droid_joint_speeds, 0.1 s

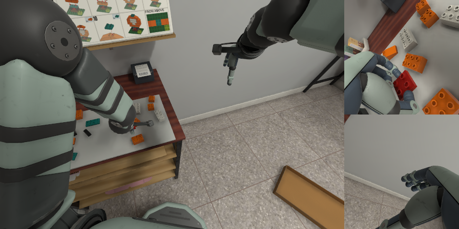R joints 154 14 41 96 46 -22 -11, 550 -117 1104, 0 0 -100, 100 0 0, 81, tips 13 -10 103, 18 89 104, 3 90 105, -11 90 102. L joints 142 -4 10 133 27 19 41, 440 231 864, -1 0 -100, -87 -49 0, 16, tips 14 -20 91, 14 -60 91, 5 -37 53, -8 -36 47. Torso joints 673. Base. Camera 128 10 1398, 60 8 -79, 14 -99 0

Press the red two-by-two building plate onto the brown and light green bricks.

[0.00, 0.00, 0.00, 0.00, 0.00, 0.00, 0.00, 0.00, 0.000, 0.000, 0.000, 0.000, 0.000, 0.000, 0.000, 0.000, 0.000, 0.000, 0.000, 0.000, 0.12, 0.30, -0.45, 0.07, 0.11, -0.21, 0.31, 0.99, 0.000, 0.000, 0.000, 0.000, 0.000, 0.000, 0.000, 0.000, 0.000, 0.000, 0.000, 0.000, 0.000, 0.000, 0.000, 0.00]
